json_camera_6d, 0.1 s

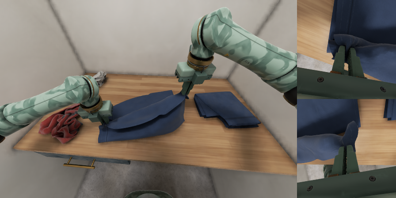R 151 -31 403, -1 63 77, 99 -10 10, 4. L -202 102 459, -1 64 77, 99 -9 9, 9. Base. Head 0 46. Camera 1316, 0 -70 -72
{"right": {"position": [0.151, -0.031, 0.403], "rotation": [-0.143, -0.766, 0.626, 0.990, -0.103, 0.100], "gripper": 0.004}, "left": {"position": [-0.202, 0.102, 0.459], "rotation": [-0.124, -0.764, 0.633, 0.992, -0.090, 0.086], "gripper": 0.009}, "base": [0.000, 0.000, 0.000], "head": [-0.001, 0.799]}

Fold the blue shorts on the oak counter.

{"right": {"position": [0.151, -0.032, 0.403], "rotation": [-0.145, -0.766, 0.626, 0.989, -0.104, 0.101], "gripper": 0.002}, "left": {"position": [-0.202, 0.102, 0.459], "rotation": [-0.133, -0.762, 0.633, 0.991, -0.097, 0.092], "gripper": 0.005}, "base": [0.023, -0.002, 0.010], "head": [-0.001, 0.801]}
